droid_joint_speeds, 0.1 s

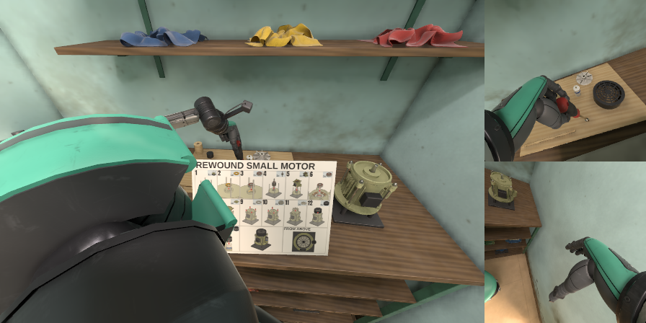R joints 112 105 -57 126 -72 100 -161, 259 -376 481, 0 0 -100, 99 14 0, 96, tips 15 -12 123, 21 106 124, 4 106 125, -13 107 122, -28 104 102. L joints 107 125 -108 128 52 -62 75, 328 528 215, 27 -17 -95, -53 -85 0, 13, tips 6 -27 124, 19 -65 126, 7 -45 63, -11 -43 56, -22 -42 51. Torso joints 411. Base. Head 57 39. Camera 50 72 581, 42 65 -63, 84 -55 -1

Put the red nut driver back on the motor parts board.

[0.01, 0.01, 0.01, 0.01, 0.01, 0.01, 0.00, 0.00, 0.000, 0.000, 0.000, 0.000, 0.000, 0.000, 0.000, 0.000, 0.000, 0.000, 0.000, 0.000, 0.000, 0.000, 0.000, -0.07, 0.18, 0.05, 0.00, 0.02, 0.07, -0.15, 1.00, -0.008, 0.030, 0.017, -0.008, -0.025, 0.017, 0.000, 0.000, 0.000, 0.000, 0.000, 0.000, 0.000, 0.000, 0.000, 0.000, 0.000, 0.000, 0.00, 0.00, 0.00]
